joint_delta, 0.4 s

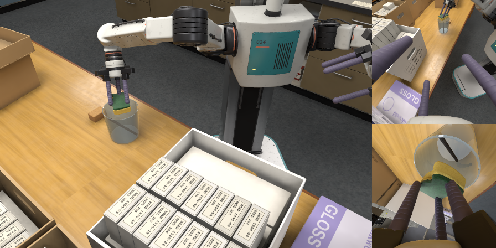R joints 123 14 -93 126 124 -115 -15, 254 -626 181, 53 4 -85, -85 -6 -53, 56. L joints 107 48 97 96 129 82 -72, 534 22 428, -21 -85 -48, -98 19 9, 116. Torso joints 632. Camera 1258 -449 919, -75 6 -66, 9 100 0

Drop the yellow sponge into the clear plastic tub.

R466526548508539518458499 L500500500501500499500500
